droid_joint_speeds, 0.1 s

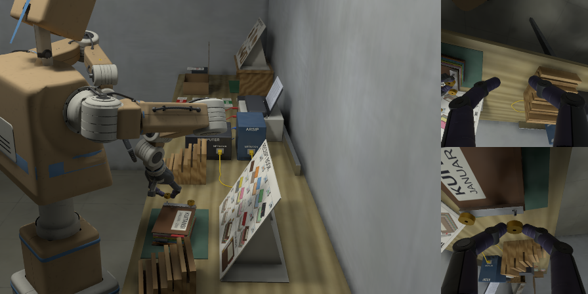R joints 85 13 -117 118 -53 -48 62, 354 -63 95, 45 28 -85, -54 84 -1, 20, tips 0 -18 146, 0 18 146. L joints 101 20 -109 129 -71 -22 85, 347 134 172, 32 -13 -94, 38 93 0, 40, tips 0 28 146, 0 -28 147. Torso joints 551. Base. Camera -487 -1274 859, 61 69 -37, 75 -66 2

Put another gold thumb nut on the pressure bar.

[-0.04, 0.03, -0.03, 0.01, 0.05, -0.04, -0.05, 0.96, 0.000, 0.000, 0.000, 0.000, 0.000, 0.000, 0.00, 0.00, 0.00, 0.00, 0.00, 0.00, 0.00, 0.68, 0.000, 0.000, 0.000, 0.000, 0.000, 0.000, 0.000, 0.000, 0.000, 0.00]
